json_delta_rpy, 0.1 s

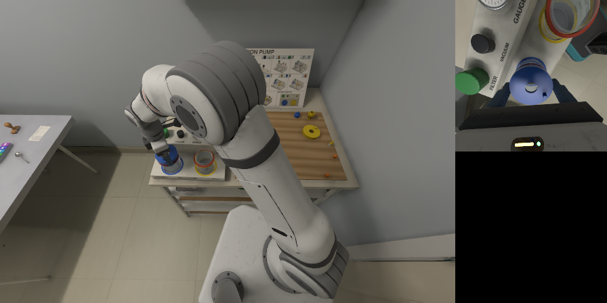R 244 529 135, 0 -1 -100, -65 -76 0, 85. Base. Head 20 57. Camera -11 174 717, 51 19 -84, 35 -94 0

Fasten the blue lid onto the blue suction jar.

{"arm": {"position": {"x": -0.4, "y": 0.3, "z": 0.0}, "grip": 0.68}}
